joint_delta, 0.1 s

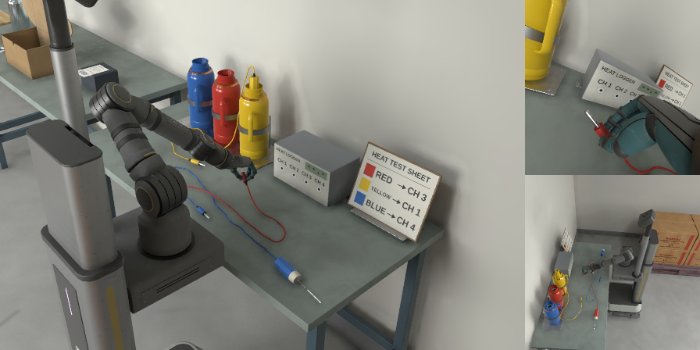R joints -97 50 -65 131 -10 -3 99, 452 161 72, 28 16 -95, 85 -50 17, 9, tips 12 29 104, 18 50 106, 3 51 105. Torso joints 468. Base. Camera -561 -1078 1083, 56 64 -53, 75 -66 1

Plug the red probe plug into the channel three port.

R529509496486546564538491t503519493i499486495m500495498
